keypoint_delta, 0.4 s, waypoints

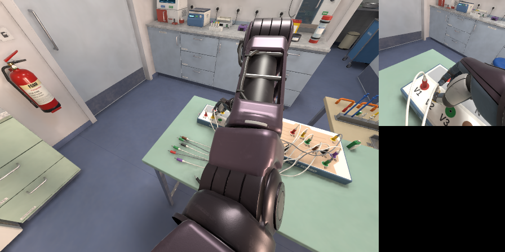R 130 487 541, -51 86 5, 9 -1 100, 8, tips 13 25 104, 13 54 105, 5 36 63, -8 34 55, -18 33 50. Base. Head -56 48. Camera 1412, 0 74 67, 100 0 0

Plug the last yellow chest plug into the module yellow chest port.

R466471504566526500565527485t500505500i501494500m500500500r500500500l500500500 B500500500
